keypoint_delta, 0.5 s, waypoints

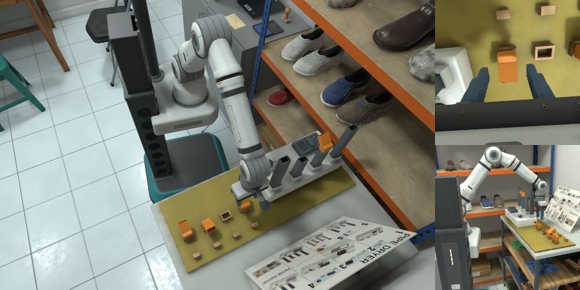R 119 930 376, 0 100 0, -89 0 -45, 54. Base. Camera 1044, 2 84 53, 100 -2 0

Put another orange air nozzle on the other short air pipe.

R500561503499500500500500499 B500500500
